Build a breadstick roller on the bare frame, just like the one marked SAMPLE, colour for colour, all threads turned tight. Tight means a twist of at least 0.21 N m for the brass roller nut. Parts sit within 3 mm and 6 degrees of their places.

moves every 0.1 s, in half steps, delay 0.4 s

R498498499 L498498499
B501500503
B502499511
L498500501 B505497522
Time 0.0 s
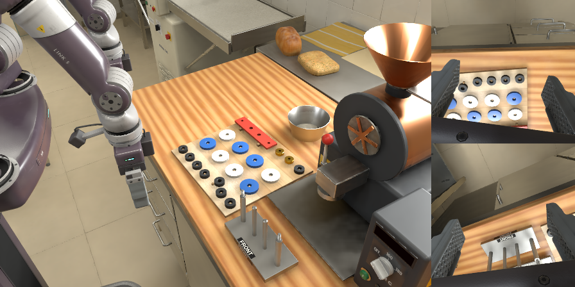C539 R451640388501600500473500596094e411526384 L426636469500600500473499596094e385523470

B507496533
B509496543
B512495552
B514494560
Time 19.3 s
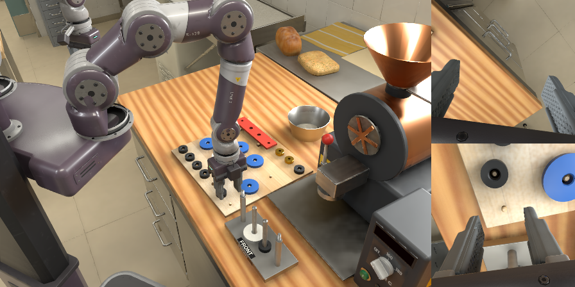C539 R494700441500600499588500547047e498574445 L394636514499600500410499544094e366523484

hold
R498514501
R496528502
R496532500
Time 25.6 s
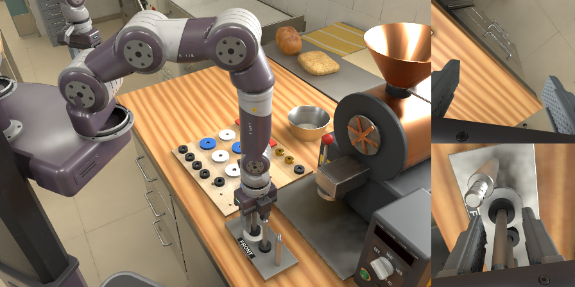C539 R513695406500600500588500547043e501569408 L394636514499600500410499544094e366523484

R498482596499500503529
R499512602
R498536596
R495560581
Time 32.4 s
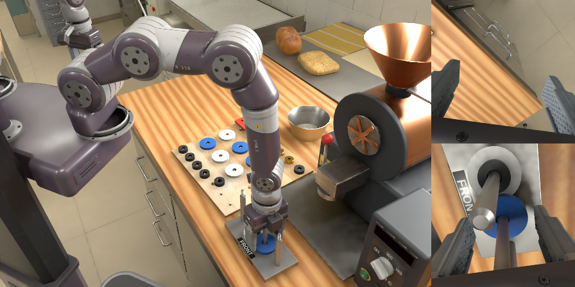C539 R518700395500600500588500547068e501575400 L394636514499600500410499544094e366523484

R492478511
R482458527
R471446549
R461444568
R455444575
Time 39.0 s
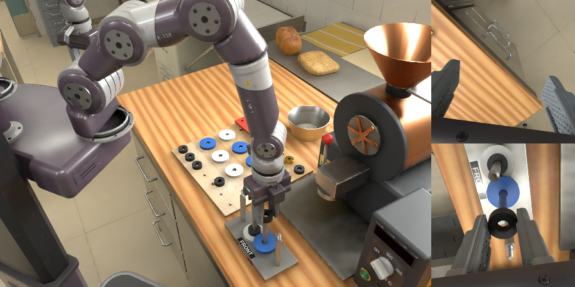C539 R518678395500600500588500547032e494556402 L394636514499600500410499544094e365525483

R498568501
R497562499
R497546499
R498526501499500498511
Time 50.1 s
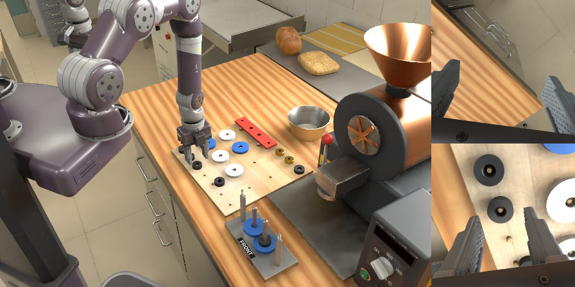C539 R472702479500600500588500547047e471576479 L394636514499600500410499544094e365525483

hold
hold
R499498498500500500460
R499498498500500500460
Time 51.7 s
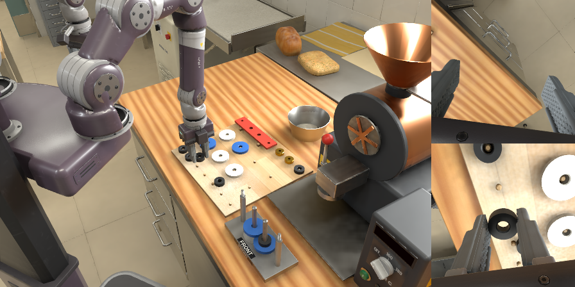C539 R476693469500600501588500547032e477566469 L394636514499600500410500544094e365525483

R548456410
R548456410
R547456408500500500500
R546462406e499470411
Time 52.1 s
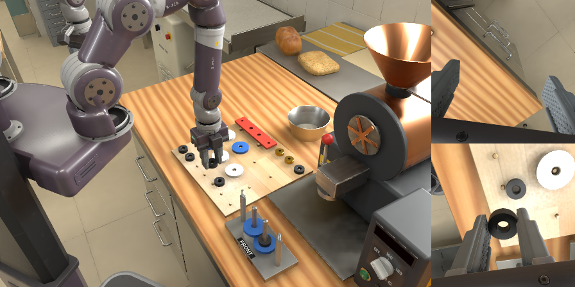C539 R488683449500600501588500547032e487556448 L394636514499600500410499544094e365525483

R547470408e500480417
R549488407e508498424
R551502404e516514426
R544512416e516522440
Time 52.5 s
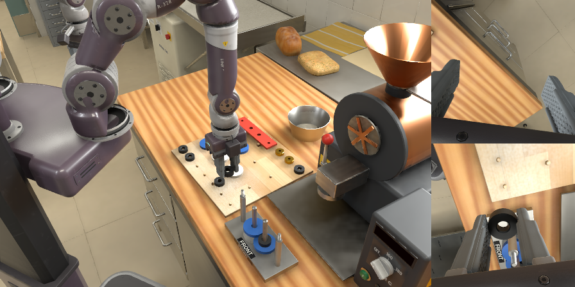C539 R499674429500600500588500547032e488548428 L394636514499600500410499544094e364525483

R533510438e509520457 Le505496504
R517504467
R502500490
hold
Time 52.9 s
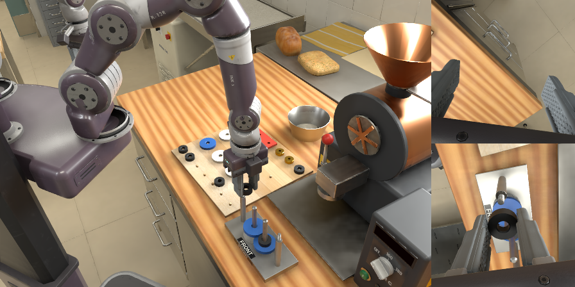C539 R509674412500600501588500547032e489549415 L394636514499600500410499544094e364525483

R497498499
R497500499
R497508499
R498514501
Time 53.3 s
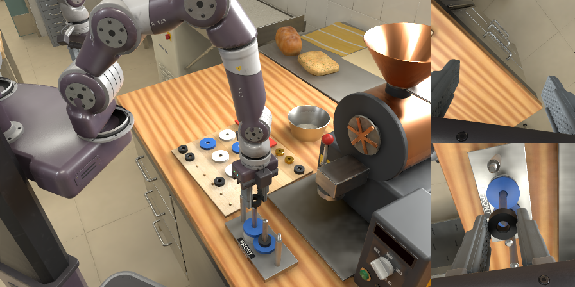C539 R512675406500600500588500547032e491551410 L394636514499600500410499544094e365525483

R498516501
R498516501
R497520499
R497524499
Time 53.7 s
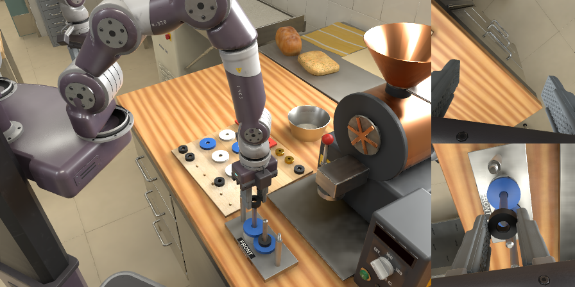C539 R512676406500600500588500547032e491552410 L394636514499600500410499544094e365525483

R496540500
R498554501
R498560501
R497554499
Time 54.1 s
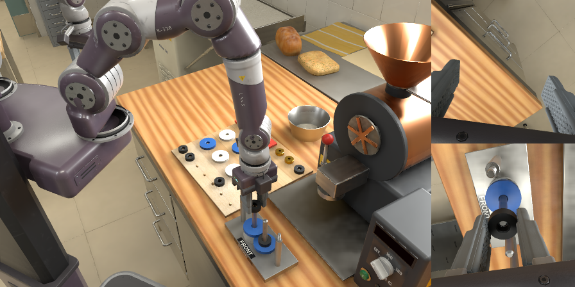C539 R512682406500600500588500547032e494557409 L394636514499600500410499544094e365525483

R497538499
R496522500499500498511
R496508500
hold
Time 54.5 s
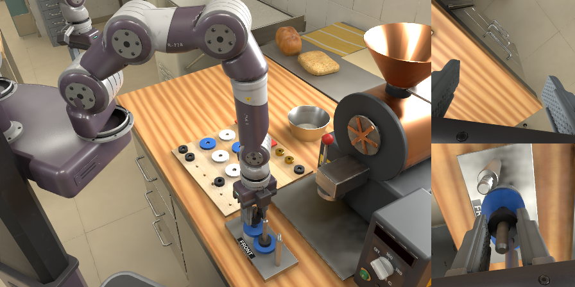C539 R512693406499600500588501547032e498566409 L394636514499600500410499544094e365525483

hold
R500472500
R499442503
R495416507
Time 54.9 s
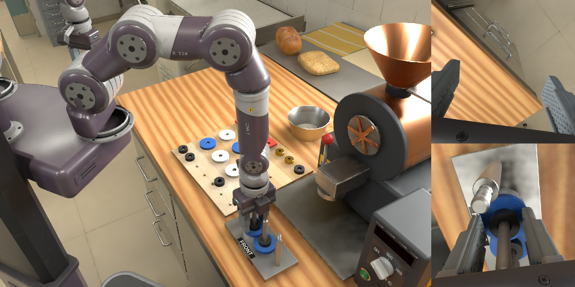C539 R512698406500600500588500547043e499572408 L394636514499600500410499544094e365525483

R491404518
R485420546
R478446575
R474476594
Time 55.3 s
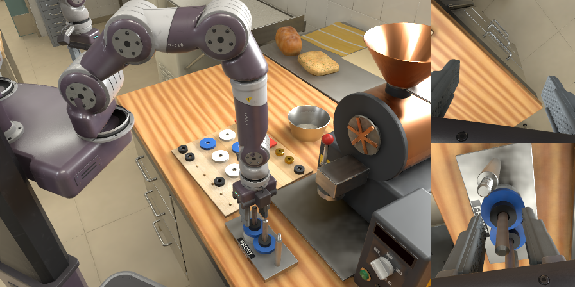C539 R512687407501600500588500547043e496561410 L394636514499600500410499544094e365525483

R472502602
R472522602
R471532601501500502529
R470540599
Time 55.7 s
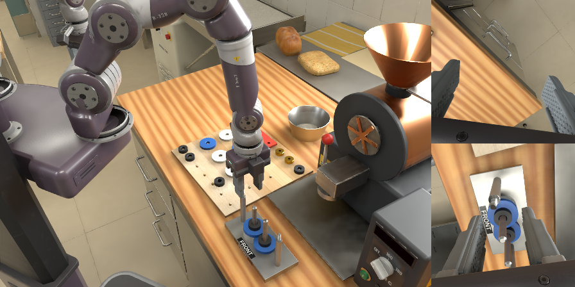C539 R508675421501600499588500547043e490550421 L394636514499600500410499544094e365525483

R469542597
R469544597
R471544596
R472542598
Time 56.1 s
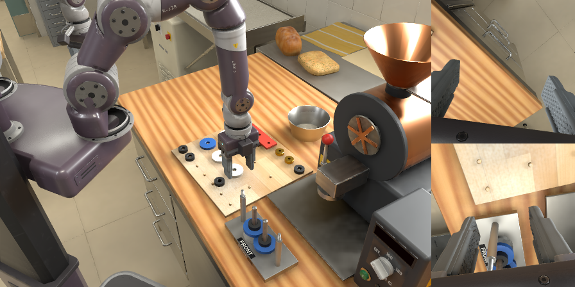C539 R503681443500600499588501547072e490556439 L394636514499600500410499544094e365525483

R473542600
R474542597
R474542594
R477534582
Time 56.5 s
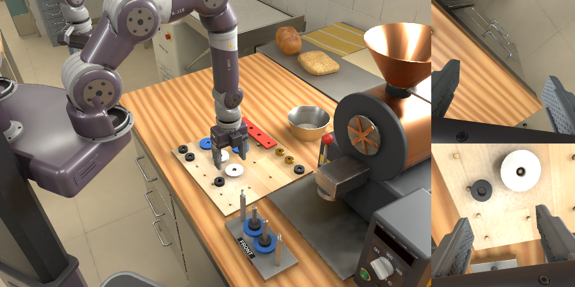C539 R497691464499600499588501547072e487565458 L394636514499600500410499544094e365525483

R481526559
R488514533
R494502510502500499500
R498498501
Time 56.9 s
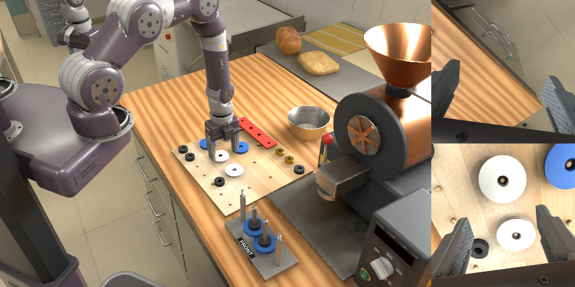C539 R492700483499600499588501547072e481575472 L394636514499600500410499544094e365525483

hold
R497502499
R496514500
R493526504
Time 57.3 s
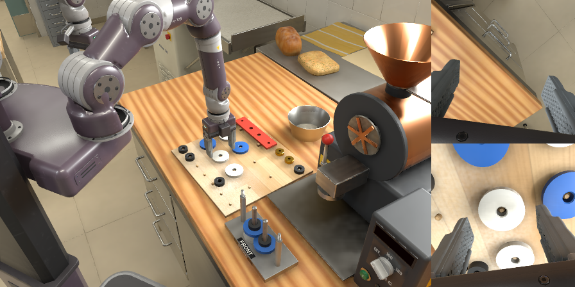C539 R491702488500600500588500547072e479577475 L394636514499600500410499544094e365525483

R495530503
R497528499
R499516498
hold
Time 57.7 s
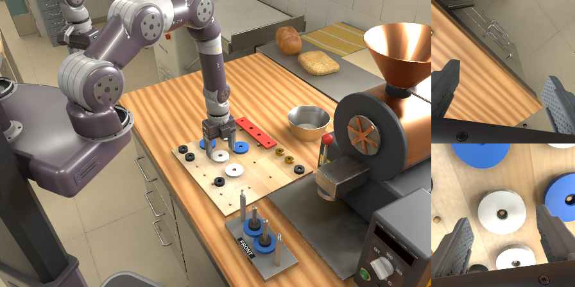C539 R490705488500600500588500547072e479580476 L394636514499600500410499544094e365525483

hold
R497498499499500498460
R497498499500500500460
R497498499500500500460
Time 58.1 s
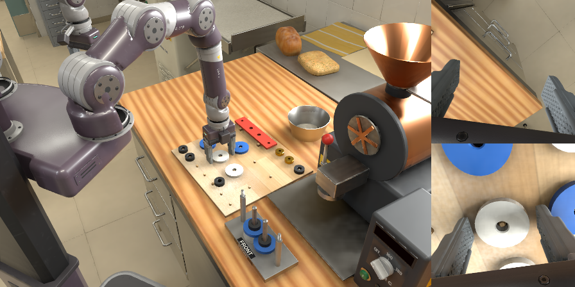C539 R490709489500600500588500547072e479584476 L394636514499600500410499544094e365525483

R499498498500500500490
R499492498502500499490
R499470498502500499490
R499446494
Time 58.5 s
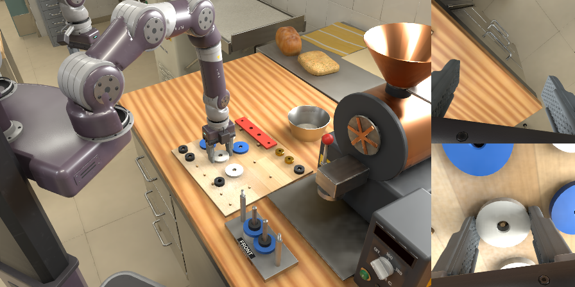C539 R490709489500600500588500547057e479584477 L394636514499600500410499544094e365525483

R507432469
R515430438
R524440416
R526452403
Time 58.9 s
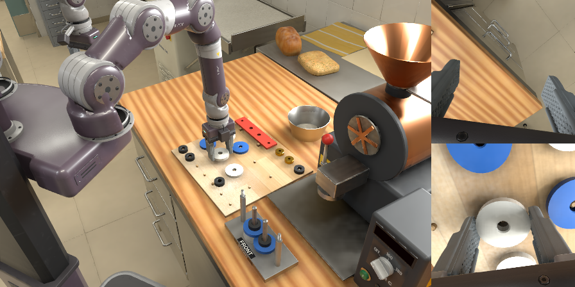C539 R490703488500600501588499547057e479578475 L394636514499600500410499544094e365525483

R529456399
R528456398
R526456399
R526456399
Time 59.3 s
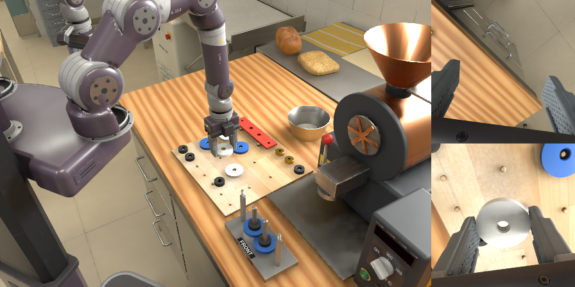C539 R495691472501600501588499547057e484565463 L394636514499600500410499544094e365525483

R528454398
R529456399
R528464398
R530472397
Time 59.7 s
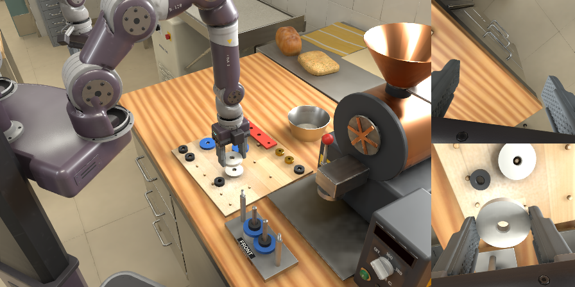C539 R501682450501600501588499547057e489556445 L394636514499600500410499544094e365525483

R531482394
R532492391
R529502390
R530506392
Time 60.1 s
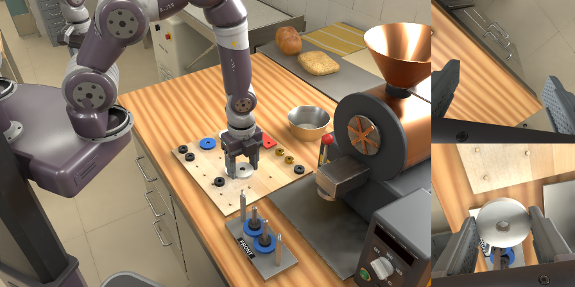C539 R507675431500600501588499547057e490550430 L394636514499600500410499544094e365525483

R524506411
R519506432
R509502461
hold
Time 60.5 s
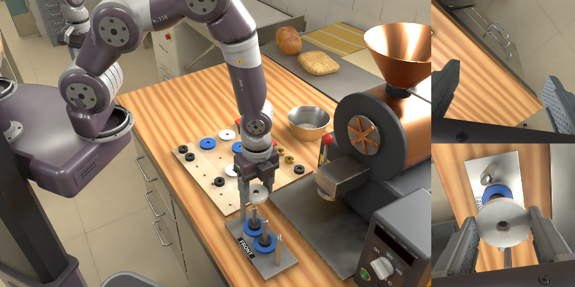C539 R515674405500600501588500547057e491551409 L394636514499600500410499544094e365525483

R499498498500500500500
hold
hold
R498506501
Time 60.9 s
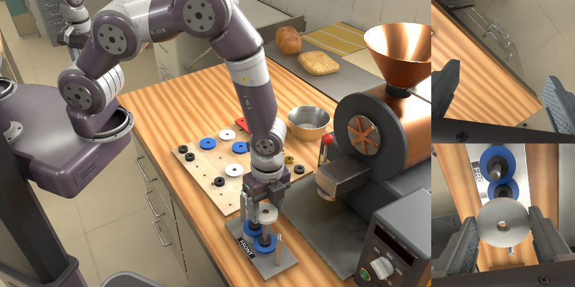C539 R518675395500600500588500547057e491553403 L394636513499600500410499544094e365525483

R498514501
R498518501
R498518501
R497520499
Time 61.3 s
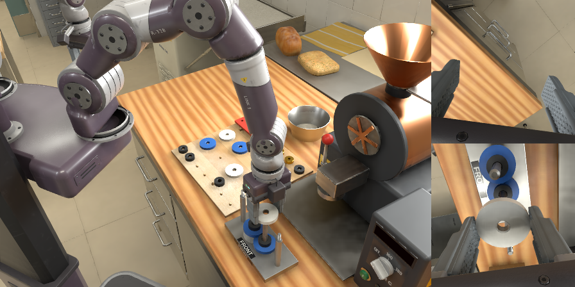C539 R518676395500600500588500547057e492554403 L394636514499600500410499544094e365525483

R497524499
R497540499
R498554501
R498558501
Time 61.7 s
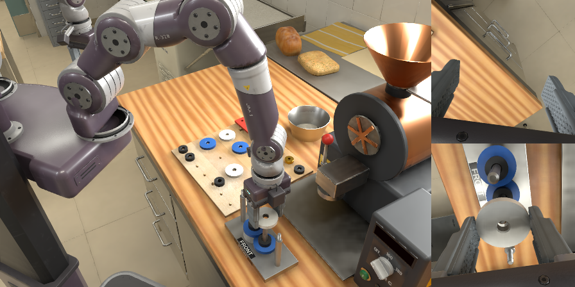C539 R518680395500600500588500547057e494558402 L394636514499600500410499544094e365525483

R498554501
R498538501
R498522501499500498511
R498508501
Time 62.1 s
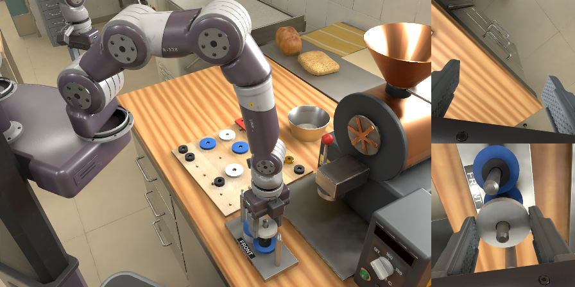C539 R518691395499600500588500547057e498567401 L394636514499600500410499544094e365525483

hold
R497498499
hold
hold
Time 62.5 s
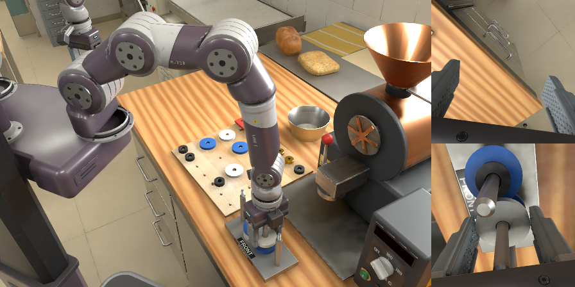C539 R518697395500600500588500547068e499573401 L394636514499600500410499544094e365525483

hold
R489482517
R477468539
R461470563
R449476585
R444480596
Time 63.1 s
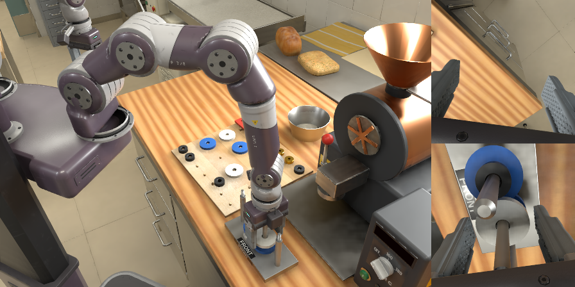C539 R517697396500600500588500547068e499571402 L394636514499600500410499544094e365525483

R444482596
R443490595e494488589 Le499500498
R445500594501500502479
R443510595
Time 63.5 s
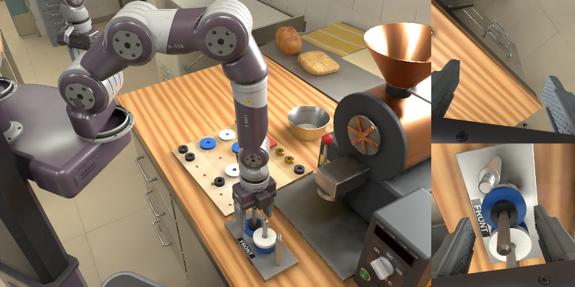C539 R509691411501600500588499547068e498564415 L394636514499600500410499544094e365525483

R441516596
R443518595
R443518595
R445518594502500499500
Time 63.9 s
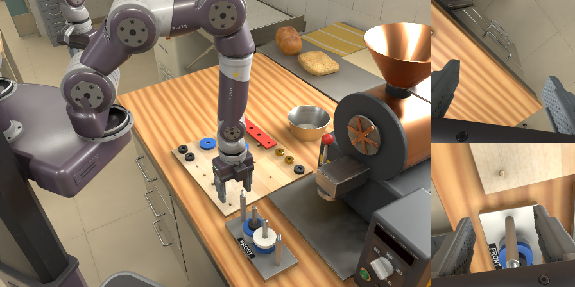C539 R497690432500600499588500547047e495564435 L394636514499600500410499544094e365525483

R445520594
R445520594
R445518594
R446518596
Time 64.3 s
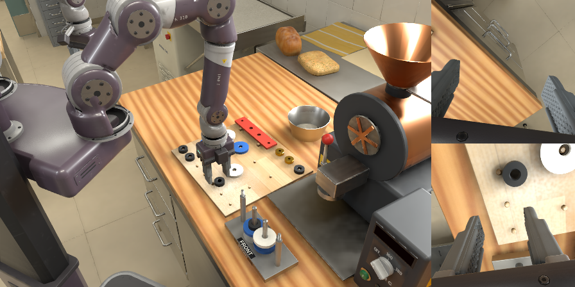C539 R487694450500600499588500547047e490567452 L394636514499600500410499544094e365525483

R447518593
R456516577
R467512558
R483506532
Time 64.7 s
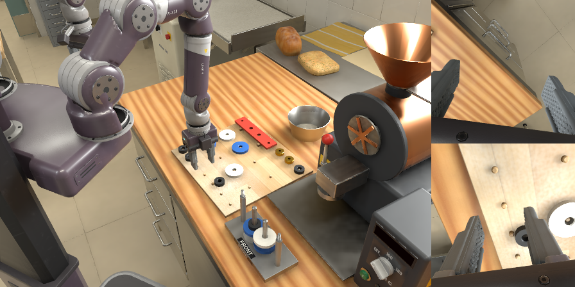C539 R474699474500600499588500547047e472572477 L394636514499600500410499544094e365525483

hold
R500500500500500500500
hold
R499498498
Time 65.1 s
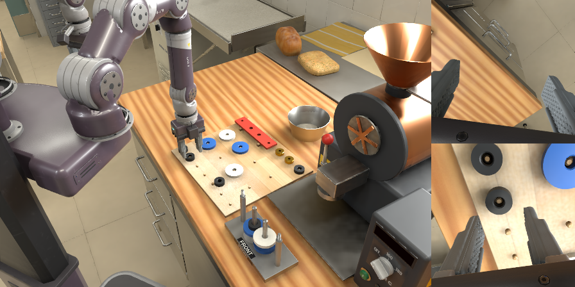C539 R466702488500600500588500547047e463575484 L394636514499600500410499544094e365525483

hold
hold
hold
hold
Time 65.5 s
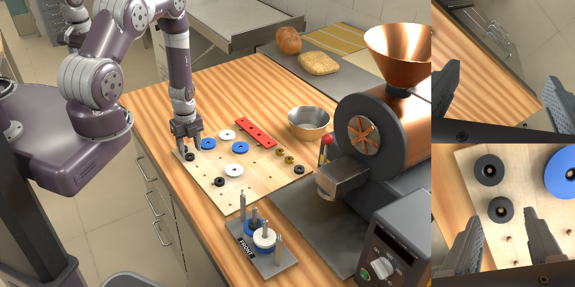C539 R465702490500600500588500547047e462575485 L394636514499600500410499544094e365525483

hold
R501500497
hold
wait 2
R494512501
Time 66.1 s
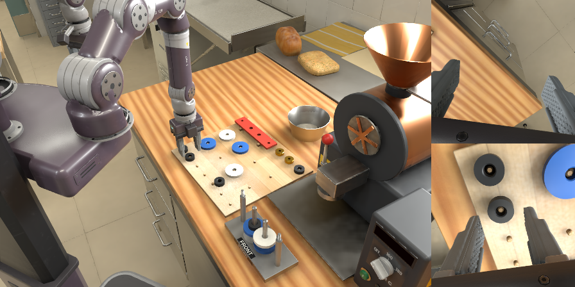C539 R465702489500600500588500547047e462575485 L394636514499600500410499544094e365525483

R490528503
R492532502
R498528501
R499516498
hold
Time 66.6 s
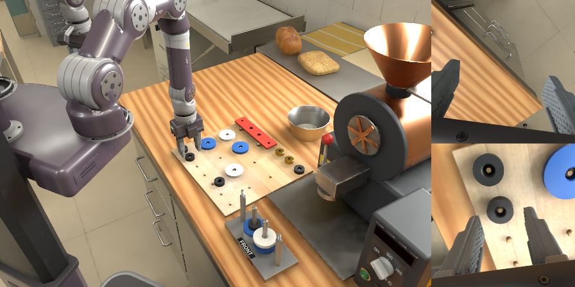C539 R465704490500600500588500547047e462579486 L394636514499600500410499544094e365525483

hold
R499498498500500500460
R499498498500500500460
R499498498500500500461
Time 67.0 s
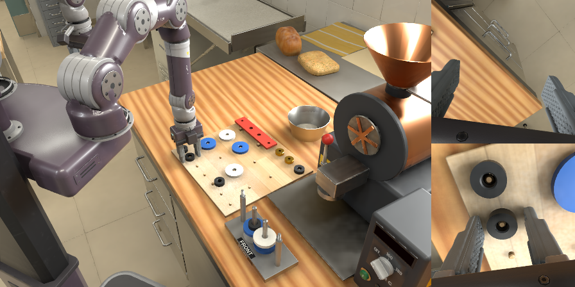C539 R464710490500600500588500547047e462583486 L394636514499600500410499544094e365525483

hold
R497494499
R497472499
R501448493
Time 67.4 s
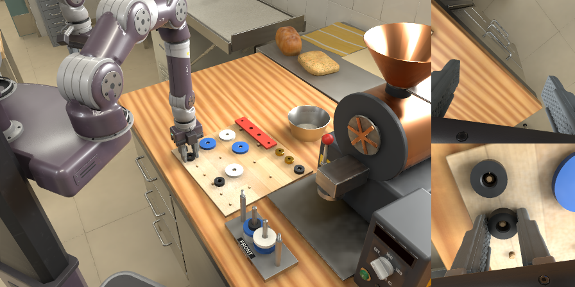C539 R464710490500600500588500547032e462583486 L394636514499600500410499544094e365525483

R516434469
R531434441500500500500
R543444422
R549458412
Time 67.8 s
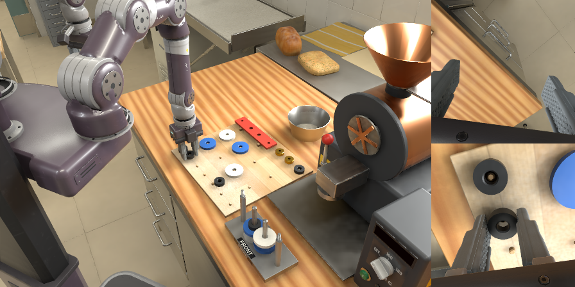C539 R464704490500600500588500547032e462577485 L394636514499600500410499544094e365525483

R551464406
R551464406
R551462406
R548462405
